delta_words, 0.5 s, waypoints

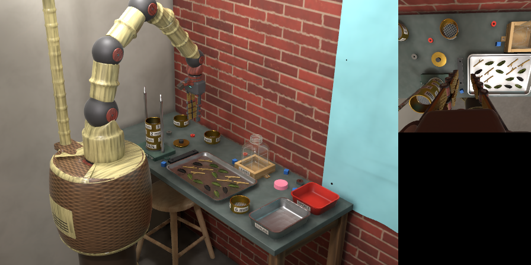R -23 1072 2315, -1 100 0, 66 1 -76, 32. Base. Camera 2046, 0 45 89, 100 0 0

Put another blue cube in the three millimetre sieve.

R right 144 down 113 near 52 cw 36 tipright 1 open 1 B500500500
